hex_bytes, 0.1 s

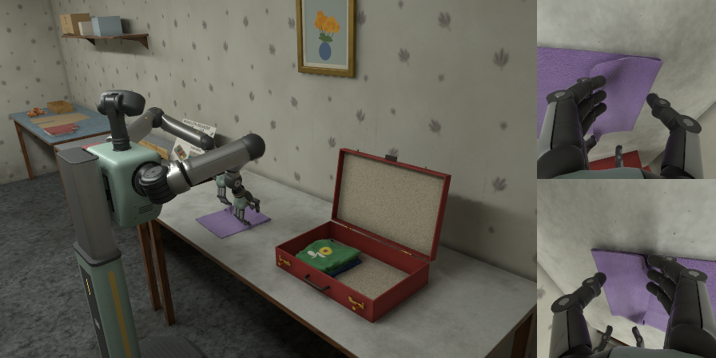R -133 891 1835, 25 90 35, -75 41 -52, 60, tips 0 -39 145, 23 38 147, 0 38 147, -23 37 146. L -228 879 2016, 31 95 0, 74 -25 63, 59, tips 0 39 145, 23 -37 147, 0 -37 147, -23 -38 147. Base. Camera 949, -2 36 93, 100 6 0

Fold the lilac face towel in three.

7F38057B57B880A80586B8008008008008008008008008008008008007F97E27C282281A80186E800800800800800800800800800800800800800800800
